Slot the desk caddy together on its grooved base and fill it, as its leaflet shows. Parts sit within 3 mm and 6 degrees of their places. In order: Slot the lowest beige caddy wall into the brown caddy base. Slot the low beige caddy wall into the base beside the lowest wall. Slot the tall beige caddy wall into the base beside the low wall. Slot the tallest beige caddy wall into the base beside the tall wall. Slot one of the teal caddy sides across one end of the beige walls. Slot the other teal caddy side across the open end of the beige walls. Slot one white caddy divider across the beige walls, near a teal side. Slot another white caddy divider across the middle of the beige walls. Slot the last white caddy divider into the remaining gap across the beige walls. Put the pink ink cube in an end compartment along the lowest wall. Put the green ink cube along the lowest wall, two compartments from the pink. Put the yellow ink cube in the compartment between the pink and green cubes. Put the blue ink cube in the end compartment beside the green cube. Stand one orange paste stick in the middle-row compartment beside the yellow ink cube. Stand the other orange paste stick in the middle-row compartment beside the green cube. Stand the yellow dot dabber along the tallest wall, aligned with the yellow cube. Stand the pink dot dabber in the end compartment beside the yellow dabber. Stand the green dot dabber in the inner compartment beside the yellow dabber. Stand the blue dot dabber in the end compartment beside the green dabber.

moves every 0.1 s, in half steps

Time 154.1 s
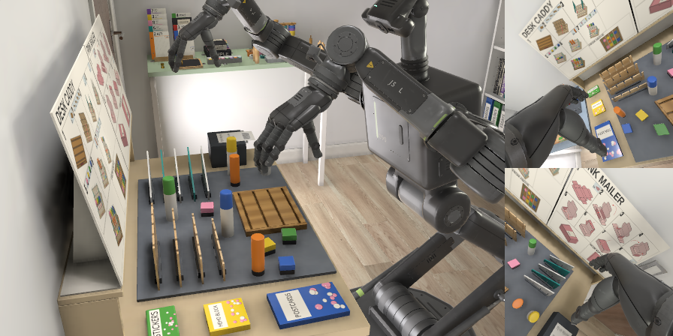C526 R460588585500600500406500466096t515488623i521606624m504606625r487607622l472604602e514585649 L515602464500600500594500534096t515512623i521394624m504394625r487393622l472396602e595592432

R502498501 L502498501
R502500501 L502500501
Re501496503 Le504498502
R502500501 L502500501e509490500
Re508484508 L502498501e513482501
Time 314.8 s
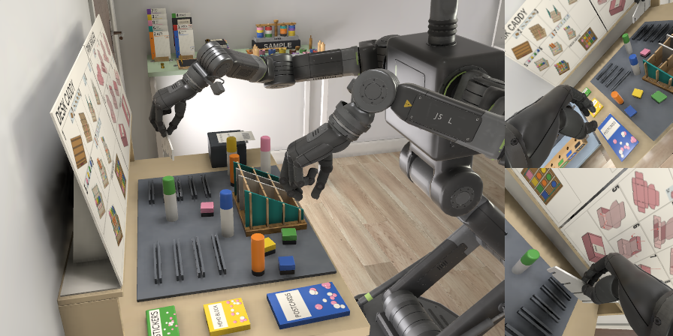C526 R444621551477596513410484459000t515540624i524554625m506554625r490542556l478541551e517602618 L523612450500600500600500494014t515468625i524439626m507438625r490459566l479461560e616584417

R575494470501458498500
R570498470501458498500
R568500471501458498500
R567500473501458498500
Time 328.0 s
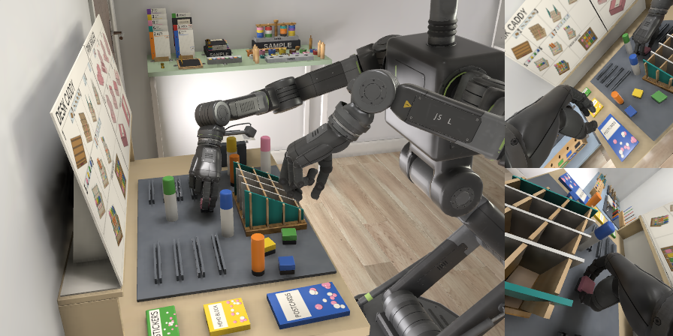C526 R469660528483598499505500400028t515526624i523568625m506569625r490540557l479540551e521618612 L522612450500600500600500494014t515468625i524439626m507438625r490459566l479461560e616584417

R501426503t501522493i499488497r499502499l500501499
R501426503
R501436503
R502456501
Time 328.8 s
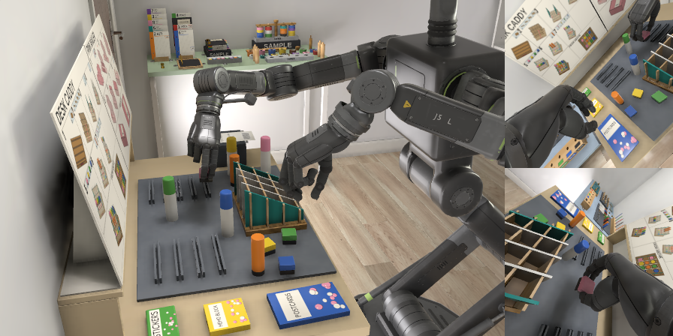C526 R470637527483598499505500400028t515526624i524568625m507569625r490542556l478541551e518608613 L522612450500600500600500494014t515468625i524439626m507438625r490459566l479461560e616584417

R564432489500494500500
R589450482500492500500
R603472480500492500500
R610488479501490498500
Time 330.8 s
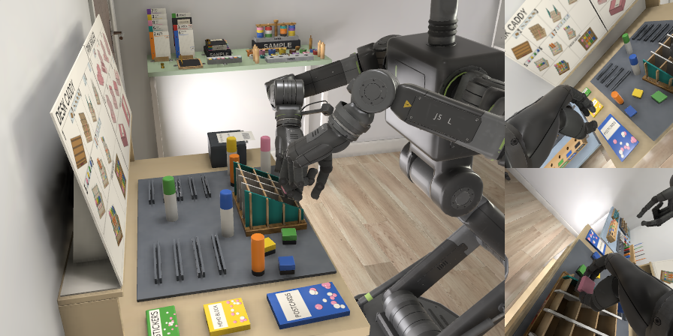C526 R520644516483599497520500402028t515526624i524568625m507568625r490543556l478541551e521617615 L522612450500600500600500494014t515468625i524439626m507438625r490459566l479461560e616584417

hold
R499502502500502500500
R499508502
R499510502
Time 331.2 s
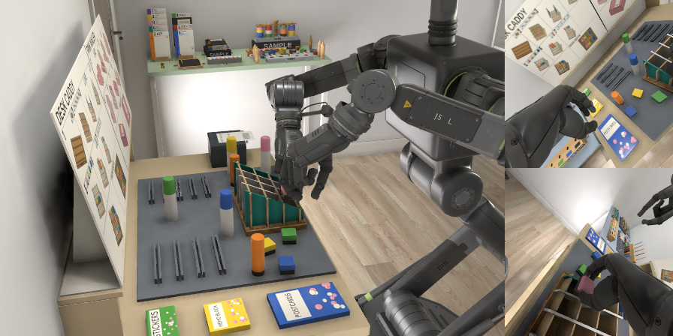C526 R520645516483599497519500402027t516526624i524568625m507568625r490543556l478541551e521618615 L522612450500600500600500494014t515468625i524439626m507438625r490459566l479461560e616584417

R501508503
R501510503
R501512503
R501514503
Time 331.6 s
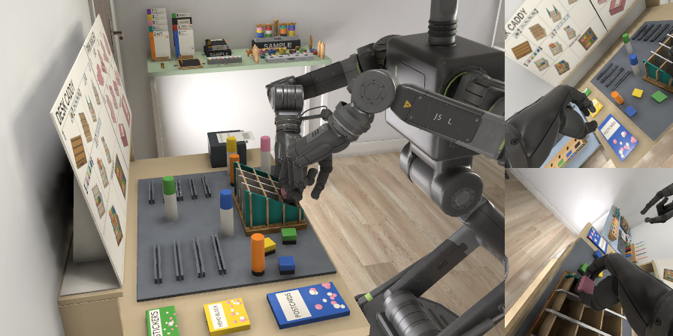C526 R520648516483599497519500402027t516526624i524568625m507568625r490543556l478541551e522619616 L522612450500600500600500494014t515468625i524439626m507438625r490459566l479461560e616584417

R501514503
R501512503
R501508503t501517496i499491498m499492497
R501506503t500506499i500497499m500497499
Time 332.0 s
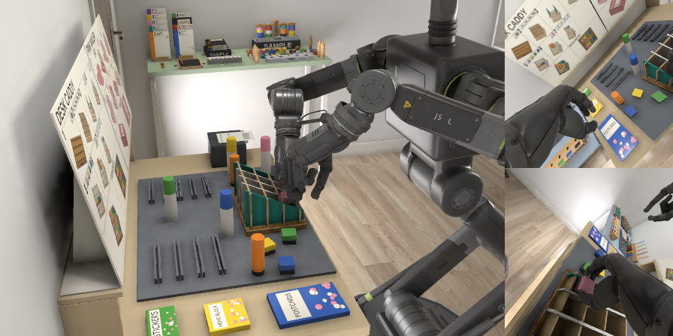C526 R520650516483599497519500402028t515525624i524568625m506569625r490543556l478541551e522620616 L522612450500600500600500494014t515468625i524439626m507438625r490459566l479461560e616584417

R501504503t500499500i500501500m500501500
R502502501t500499500
Rt500499500i500502500m500502500
Rt500499500i500503500m500503500
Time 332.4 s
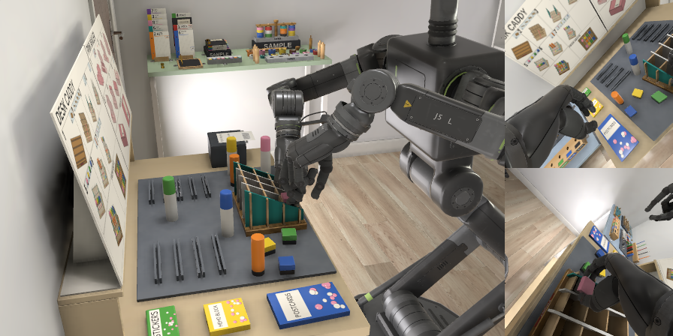C526 R520651516483599497519500402032t515523625i524570625m506570625r490543556l478541551e522621616 L523612450500600500600500494014t515468625i524439626m507438625r490459566l479461560e616584417

Rt500496499i500504500m500506500r500499501l500499501
R501498503t500496500r500500503
Ri500502500r500499504l500499504
Rt500499500m500500501r500497505
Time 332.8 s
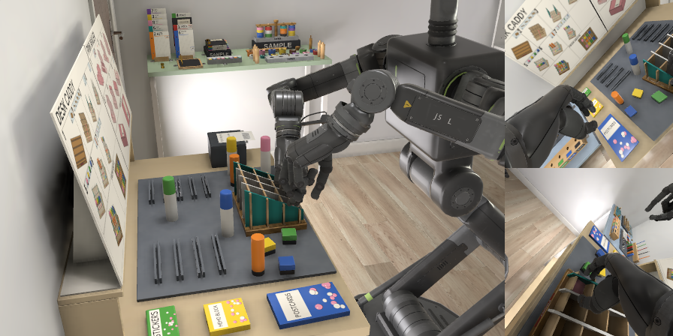C526 R520651516483599497519500402041t515519624i524574626m506575625r490542560l478540553e522621616 L522612450500600500600500494014t515468625i524439626m507438625r490459566l479461560e616584417

Rm500499500r500497504l501499506
Rr500498503
R501492503r500500502l501499504 L501502507t500505500i500495500m500496500
R501482503r500500502l500500502 L501512518t500510500i500490500m500490500
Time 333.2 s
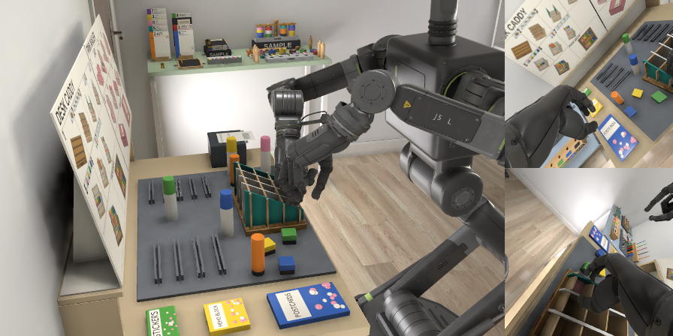C526 R520650516483599497519500402040t515519624i524574626m506574625r490539564l479539559e522621616 L522613450500600500600500494020t515471625i524436626m507436625r490459566l479461560e616584417

R499474508 L497528536496498500500t500514500i500486500m500486500
R496476518r500501501 L495544557494498499500e476496500
R493478532501502498500r500501501 L495558572491496500500e464494502
R488478543499506497500 L493566580491494500500
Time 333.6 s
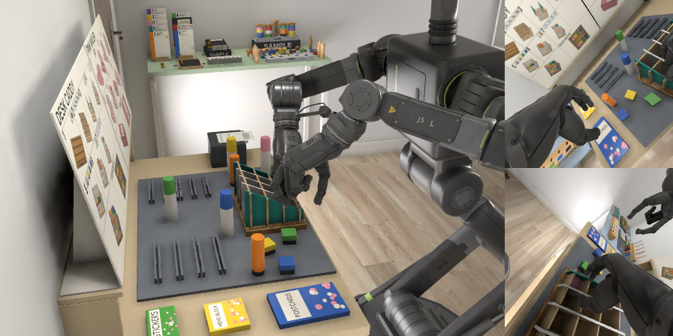C526 R519646520484599497518500402040t515519624i524574626m506574625r490540565l478539560e522618618 L521623461500600496600500496044t515482625i524424626m507424625r490459566l479461560e612583417

R481474562499514497500 L493572586489494500500
R473466582499524497500 L493572586489494500500
R469460596499534497500 L493572586488494501500
R470460598498538495500e520474589 L493574584488494501500e405512528
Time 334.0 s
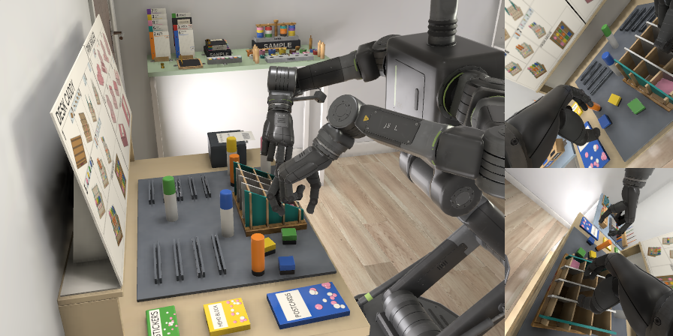C526 R513640536485599499501499400040t515519624i524574626m506574625r490540566l478539560e524616632 L520637477500599489600500500044t515483625i524424626m507423625r490459566l479461560e596585420

R471462595498540495500 L493572584491496500500e401516537
R470462592498542495500 L493568580491496500500e403524542
R473466586498542495500 L494558567493496501500e415524544
R474466585498540495500 L497544551
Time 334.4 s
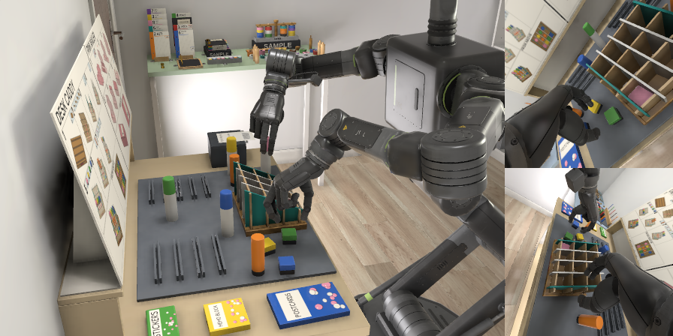C526 R508633553489599500473497404040t515519624i524574626m506574625r490540566l478539560e529611648 L518651492500599483600501503044t515483625i524424626m507423625r490459566l479461560e578589428

R473466580498540495500 L498530534
R473466580498542495500 L500522524
R476468579498542495500 L500522515
R475468581498540495500 L501522507
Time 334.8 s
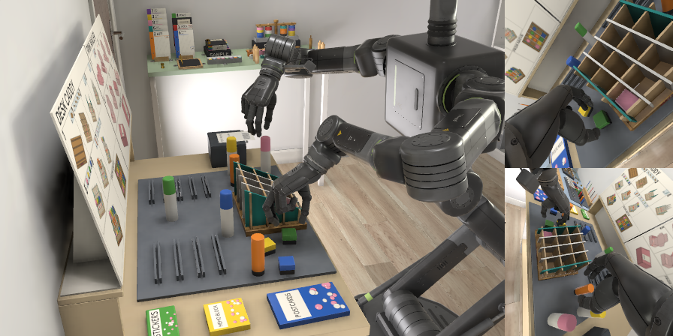C526 R503627570493600501447497415040t515519624i524574626m506574625r490540566l478539560e536607660 L518656496500599483600501503044t515483625i524424626m507423625r490459566l479461560e572592432

R473466580498540495500 L501516503
R473466582500540496500
R471464586500542496500 L503500499
R470462592498542495500
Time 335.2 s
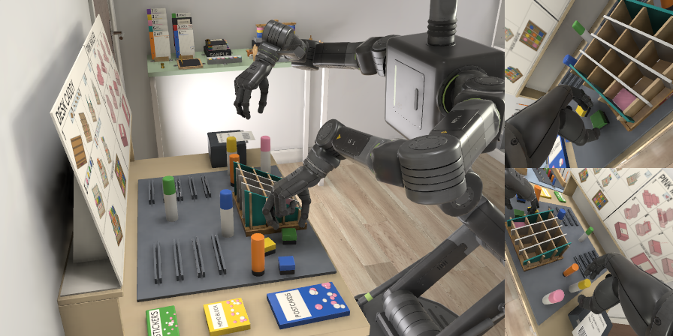C526 R497620586497600501425498434040t515519624i524574626m506574625r490540566l478539560e544602668 L518657496500599483600501503044t515483625i524424626m507423625r490459566l479461560e571593433

R470460594498540495500 L503498499
R471462596499536497500
R474466583499530497500
R481474564499520497500
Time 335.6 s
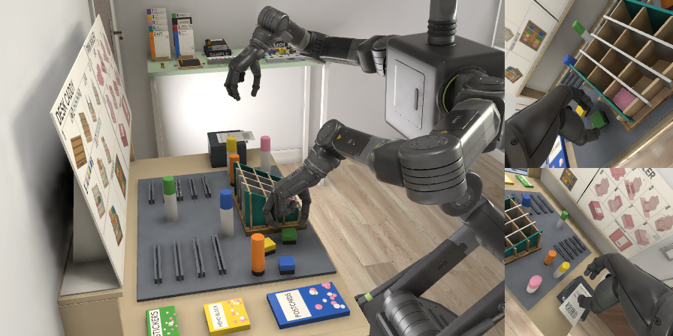C526 R492613604500600500412499453040t515519624i524574626m506574625r490540566l478539560e552598676 L518657496500599483600501503044t515483625i524424626m507423625r490459566l479461560e571593432

R489484535501510498500
hold
hold
R503496499500500500500
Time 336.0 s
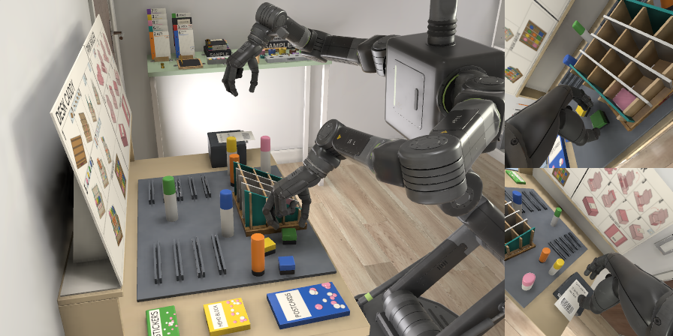C526 R490612607500600500411500455040t515519624i524574626m506574625r490540566l478539560e553597677 L518657496500599483600501503044t515483625i524424626m507423625r490459566l479461560e571593432

R503498499
L503500499
L503510499498500499500
L503522499
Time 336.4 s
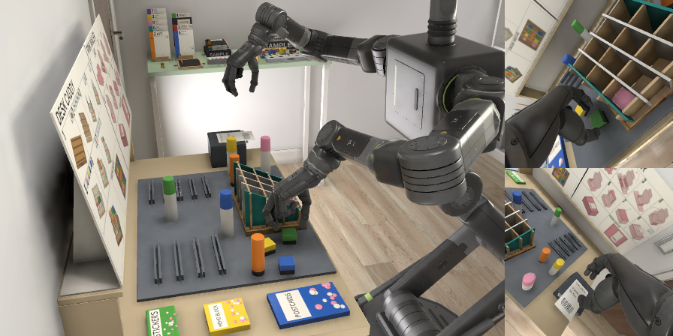C526 R491612607500600500411500455040t515519624i524574626m506574625r490540566l478539560e553597677 L518659496500598482600500503044t515483625i524424626m507423625r490459566l479461560e571594433

L503528499
L503526499t500494500i500504500m500503500
L503518499t500492500i500506500m500505500
R503496499 L500510500i500506500m500505500
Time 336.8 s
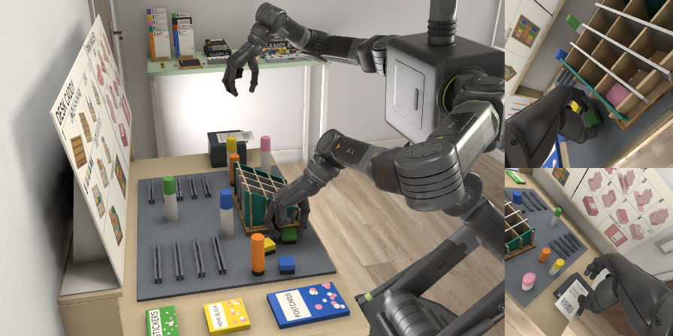C526 R491612607500600500411500455040t515519624i524574626m506574625r490540566l478539560e553597677 L518664496500598482600500503034t515477625i524428626m507427625r490459566l479461560e571597433

Lt500494500i500506500m500505500
Lt500498500i500507500m500505500
L503498499t501500499i499501499m500505500
Lt501493498i499504499m500502499
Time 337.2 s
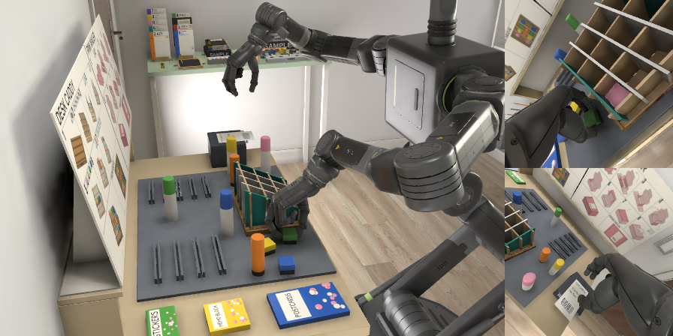C526 R491612607500600500411500455040t515519624i524574626m506574625r490540566l478539560e553597677 L518664496500598482600500503031t515477625i524432626m507432626r490459566l479461560e571597433

Lt502482496i499507498m499504498r500500498l500500498
Lt502475493i499511497m499508497r500500497
Lt502475492i498513496m499510496r500500497l501500497
Lr500500497
Lt503477493r500500497l501499497
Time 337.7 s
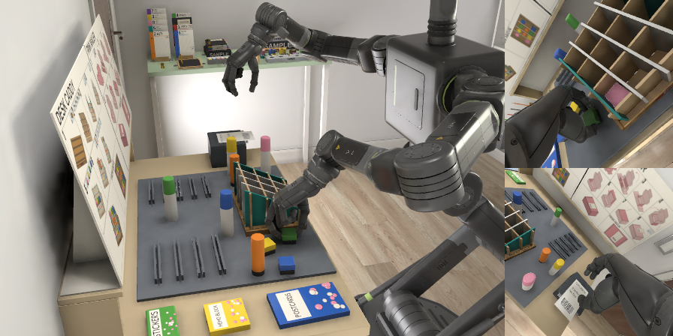C526 R491612607500600500411500455040t515519624i524574626m506574625r490540566l478539560e553597677 L518664496500598482600500503027t514474624i523431625m506431625r490460562l479461557e571597433

Lr500500497
Lr500500497l500500498
Lr500499497l500500498
L501496498
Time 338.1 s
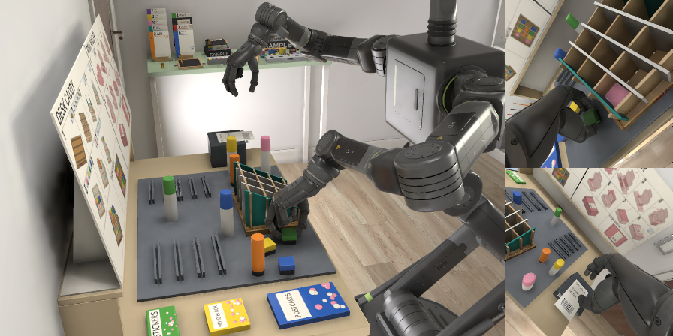C526 R491612607500600500411500455040t515519624i524574626m506574625r490540566l478539560e553597677 L518664496500598482600500503028t514474624i523431625m506431625r490459559l479460554e571597433

L501486498r500499498l500499498
L503474499
L503456499500506500500e508474492
L503440499500516500500t502477493r500499499l500499499e517460486
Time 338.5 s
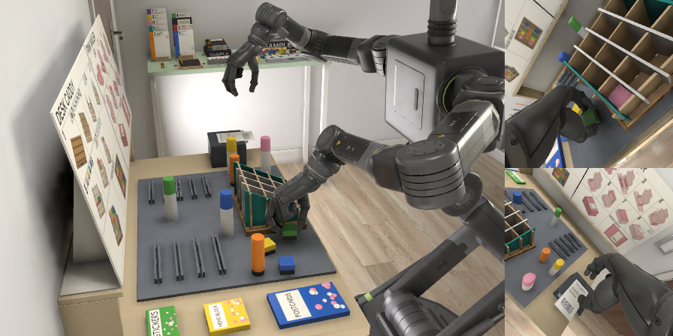C526 R491612607500600500411500455040t515519624i524574626m506574625r490540566l478539560e553597677 L518660496500598482600500502028t514474624i523431625m506431625r490458557l478459552e571595433

L502436501500524500500e523458482
L504450500500524500500e522468486
Re503496503 L502462501502522501500
L501464503502524501500
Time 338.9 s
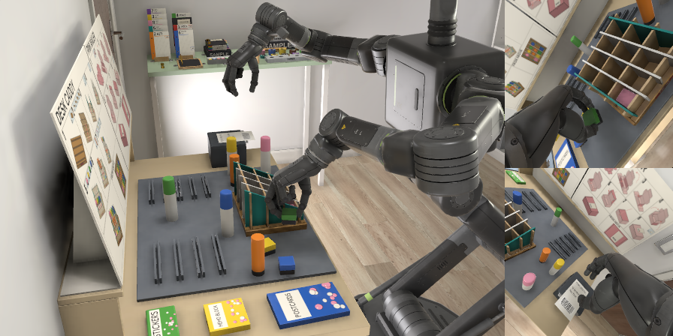C526 R491612607500600500411500455040t515519624i524574626m506574625r490540566l478539560e553596677 L518650496497598482599500486028t514474624i523432625m506431625r490458556l478458551e576588430

L500458509500528500500
L502458521500534500500
L500460530500538500500
L501470538501540498500
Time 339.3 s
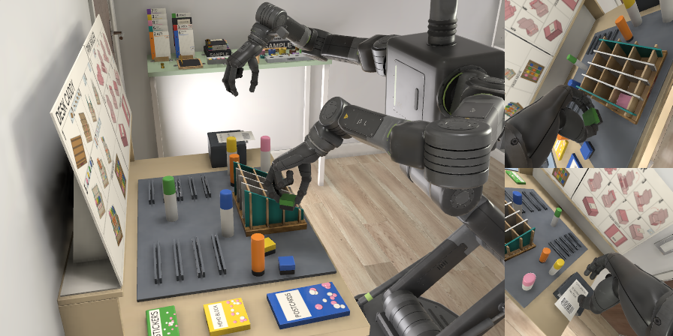C526 R491612607500600500411500455040t515519624i524574626m506574625r490540566l478539560e554596677 L518642500493598483594500465028t514474624i523432625m506431625r490458556l478458551e578584428

L499478541501540498500
L500484544502540501500
L498488545502540501500
L500494546500540500500
